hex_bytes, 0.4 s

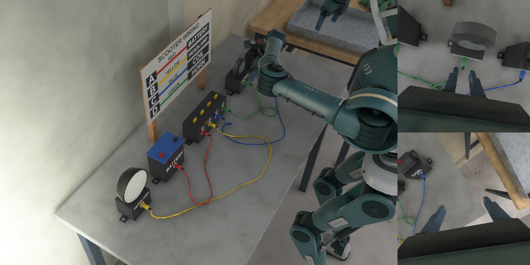R 514 911 1451, -13 98 17, 80 0 60, 88. L 218 1043 1277, -27 95 17, 53 0 85, 25. Base. Camera 1133, 0 73 68, 100 0 0

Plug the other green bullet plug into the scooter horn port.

80080080080080080032670180353F80A7FC80367A800800800
